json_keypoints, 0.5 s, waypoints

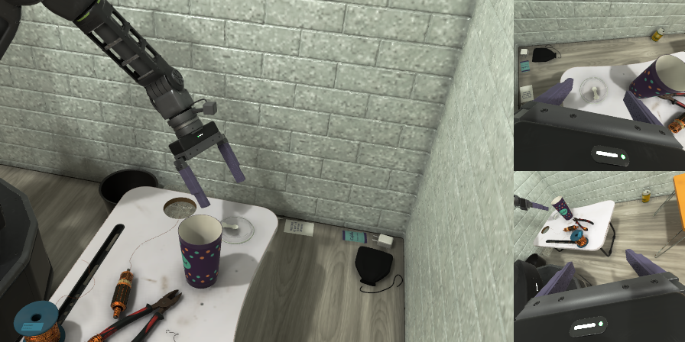R 441 -70 466, 16 76 -63, 93 -33 -16, 110. L 294 661 369, 60 21 -77, 34 -94 1, 110. Camera 1058 241 1073, -67 45 -60, 53 85 4
{"right": {"points": [421.6, -161.5, 540.8, 380.9, -48.3, 476.3, 501.5, -91.8, 454.9]}, "left": {"points": [222.2, 635.9, 461.4, 316.5, 600.1, 369.6, 272.3, 721.9, 368.2]}}

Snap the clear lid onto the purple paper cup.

{"right": {"points": [421.6, -161.6, 540.8, 380.9, -48.4, 476.3, 501.6, -91.9, 455.0]}, "left": {"points": [217.0, 633.6, 391.3, 326.9, 610.1, 314.1, 275.7, 729.2, 313.8]}}
